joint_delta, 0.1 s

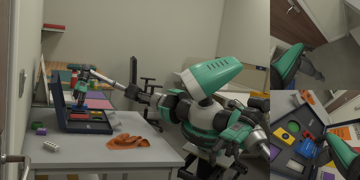R joints 147 93 -95 54 111 -103 -91, 426 -669 81, 17 -11 -98, 54 84 0, 50, tips 15 14 124, 23 79 125, 6 79 125, -10 42 56, -22 41 51. L joints 76 54 -4 111 70 -112 12, 542 327 153, -1 0 -100, -96 27 1, 96, tips 15 12 123, 23 -106 124, 6 -106 125, -10 -40 66, -22 -39 60. Torso joints 58. Base. Camera 1476 746 541, -72 -67 -19, -69 71 12

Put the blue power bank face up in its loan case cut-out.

R469482482508480499514485t502531492i499483497m499484496r500501500l500500500 L500500500500500500500500t500500500i500500500m500500500r500500500l500499501 B500500500
